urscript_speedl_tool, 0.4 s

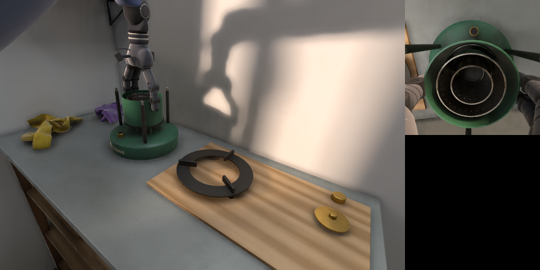R -197 221 694, -1 100 0, -70 -1 71, 130, tips 0 -79 177, 15 74 178, -15 74 178. Camera 1239, 3 45 89, 100 -6 0

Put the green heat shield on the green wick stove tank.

speedl(in_tool([0.000, -0.002, 0.002, 0.00, 0.00, 0.00]), a=5)
rq_move(36)
set_thumb([0.000, -0.038, -0.001])
set_index([0.000, 0.039, 0.001])
set_middle([0.000, 0.041, 0.003])
